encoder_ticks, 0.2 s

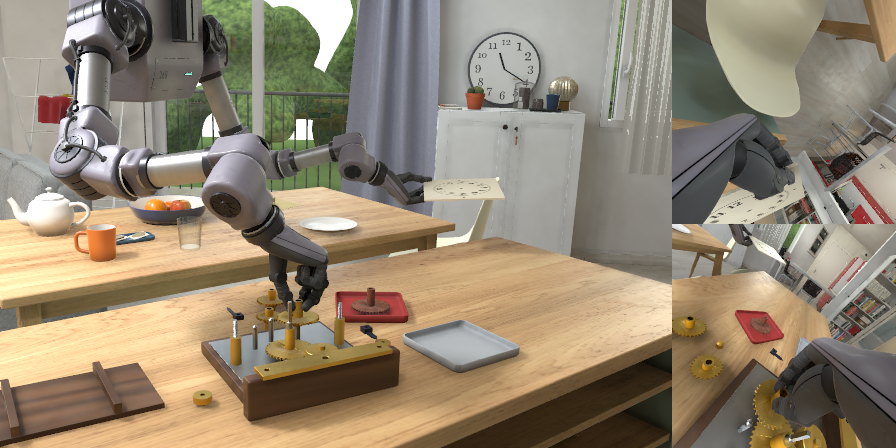R joints 19 43 79 73 -77 -53, 514 -480 940, 1 5 -100, 70 71 4, 6, tips 14 36 124, 21 57 125, 5 57 125, -12 42 56, -28 40 51. L joints 11 10 96 155 50 38, 626 349 998, 86 46 22, -19 -11 97, 0, tips 15 -40 124, 21 -52 125, 5 -53 125, -11 -54 121, -29 -53 107. Torso joints 537. Base. Camera 797 -1425 1301, -22 95 -23, 97 24 2
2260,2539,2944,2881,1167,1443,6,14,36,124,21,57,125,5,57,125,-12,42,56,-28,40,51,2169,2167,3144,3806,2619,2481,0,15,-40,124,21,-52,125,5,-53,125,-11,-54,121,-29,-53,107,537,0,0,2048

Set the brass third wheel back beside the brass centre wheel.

2263,2531,2933,2875,1170,1434,0,16,50,119,20,49,123,5,51,122,-12,42,56,-27,40,51,2169,2167,3144,3807,2616,2484,0,26,-89,88,18,-23,108,5,-40,118,-11,-47,118,-30,-52,108,537,0,0,2048
